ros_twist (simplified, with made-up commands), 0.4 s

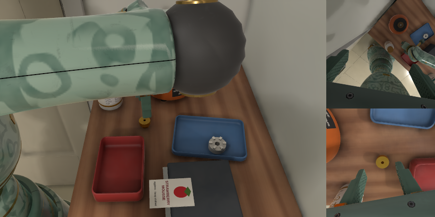R 429 -93 875, 1 0 -100, -35 -94 0, 53. L 484 134 1420, 7 0 -100, 0 -100 0, 110. Camera 205 -538 1339, 38 61 -69, 84 -54 -1

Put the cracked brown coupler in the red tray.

right_twist: {linear: {x: 0.104, y: 0.072, z: 0.168}, angular: {x: 0.00, y: -0.01, z: -0.08}}
right_gripper: {position: 0.053}
left_twist: {linear: {x: 0.000, y: 0.000, z: 0.000}, angular: {x: 0.00, y: 0.00, z: 0.00}}
left_gripper: {position: 0.110}
